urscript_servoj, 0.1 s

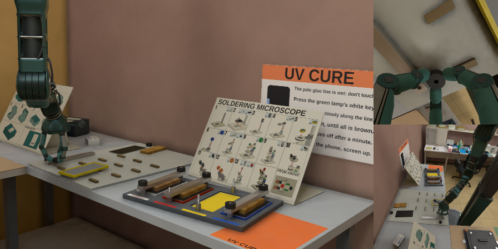R joints -75 -12 95 -20 -48 -148, 180 270 40, 0 0 -100, -62 -79 0, 22, tips 0 -19 152, 17 10 152, -17 10 152. Torso joints 841. Base. Camera -106 -1392 467, 43 89 -18, 90 -43 2
servoj([-1.3160, -0.2068, 1.6647, -0.3553, -0.8299, -2.5759])
rq_move(217)
set_thumb([0.000, -0.019, 0.152])
set_index([0.017, 0.010, 0.152])
set_middle([-0.017, 0.010, 0.152])
set_torso([0.841])
set_base([0.000, 0.000, 0.0000])

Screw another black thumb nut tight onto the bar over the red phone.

servoj([-1.2838, -0.2301, 1.7957, -0.3686, -0.9532, -2.5485])
rq_move(242)
set_thumb([0.000, -0.013, 0.150])
set_index([0.009, 0.005, 0.148])
set_middle([-0.010, 0.006, 0.149])
set_base([0.000, 0.000, -0.0001])
